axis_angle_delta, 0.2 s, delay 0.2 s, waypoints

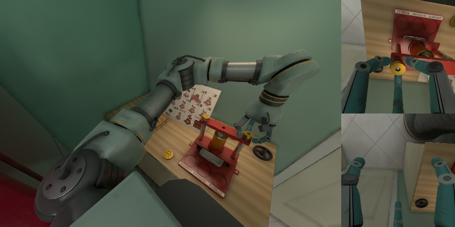R 399 -289 190, 0 0 -100, 37 93 0, 142, tips 0 -82 147, 71 41 147, -71 41 147. L 492 40 259, 0 0 -100, -67 75 0, 37, tips 0 27 147, 23 -13 146, -23 -13 147. Base. Head 44 39. Camera 88 57 595, 56 53 -64, 69 -72 0

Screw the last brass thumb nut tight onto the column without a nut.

right position: 0.0 0.0 0.0; rotation: 0.08 0.11 0.99 0.3
left position: 0.0 0.0 0.0; rotation: 0.03 0.03 -1.00 2.2; gripper: 2.9; thumb: 0.0 -0.5 0.0; index: -0.3 0.2 0.0; middle: 0.4 0.2 0.0
base: 0.0 0.0 0.0
